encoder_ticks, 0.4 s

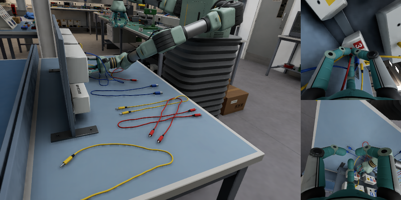R joints 104 52 -90 108 -120 121 107, 458 -271 231, 1 0 -100, 3 100 0, 26, tips 0 -21 132, 18 10 132, -19 11 133. L joints 71 -1 -116 62 10 -80 -36, 727 -37 61, 99 -3 -11, 11 0 99, 4, tips 0 8 145, 7 -4 144, -12 -7 144. Torso joints 399. Base. Camera 828 952 384, -41 -79 -46, -90 43 8
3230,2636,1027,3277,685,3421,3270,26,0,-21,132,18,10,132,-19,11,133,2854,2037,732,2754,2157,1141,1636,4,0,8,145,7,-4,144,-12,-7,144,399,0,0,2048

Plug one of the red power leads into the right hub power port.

3229,2634,1025,3271,685,3420,3266,26,0,-21,132,18,10,132,-19,10,132,2852,2033,734,2741,2156,1145,1635,0,0,-3,138,-7,4,135,2,1,136,399,0,0,2048
